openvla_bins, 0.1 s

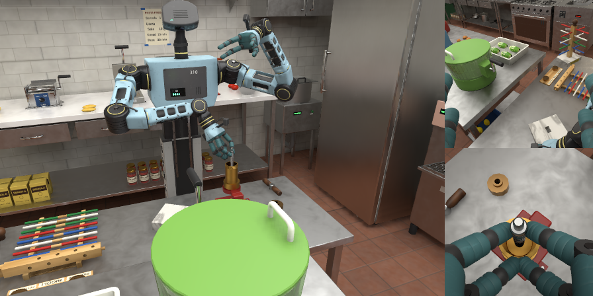R 21 26 1256, 54 84 3, -50 34 -80, 7, tips 18 -11 130, 19 12 130, -19 5 130, -19 -5 130. L 55 -356 1145, -48 60 -64, -84 -10 53, 112, tips 19 66 131, 19 -66 131, -19 -66 131, -19 66 131. Base. Camera 733, -1 -92 -38

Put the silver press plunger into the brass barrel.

128 128 128 128 128 128 0 128 128 128 128 128 128 128 128 128 128 128 128 128 128 128 128 128 128 255 128 128 128 128 128 128 128 128 128 128 128 128 128 128 128
